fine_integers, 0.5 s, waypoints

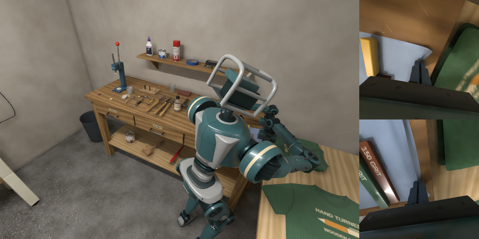R 462 -4 13, 0 0 -100, 61 -79 0, 2. L 593 96 13, 0 0 -100, 61 -79 0, 2. Base. Camera -484 -427 836, 42 69 -59, 87 -49 5
46235,-439,1314,29715,10082,-6,189,59309,9643,1313,29724,10092,1,238,0,0,0

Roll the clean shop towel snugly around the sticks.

45824,31,1867,29577,10013,-85,0,58961,10112,1916,29612,10062,18,50,3,21,-3
